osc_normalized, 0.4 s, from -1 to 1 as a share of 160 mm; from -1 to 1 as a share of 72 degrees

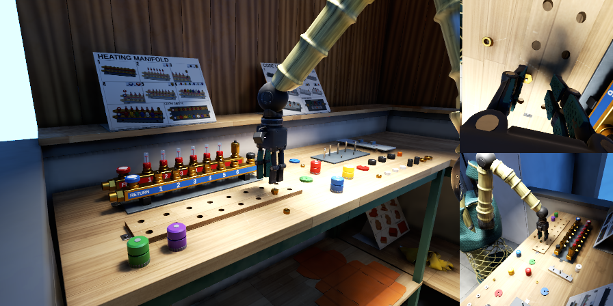R 480 -504 953, 0 0 -100, 62 -79 0, 42. Base. Camera 555 282 1218, 6 -97 -25, -100 -6 0

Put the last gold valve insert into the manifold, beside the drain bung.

[-0.090, 0.044, -0.092, 0.000, 0.000, 0.000, 0.25, 0.000, 0.000, 0.000]
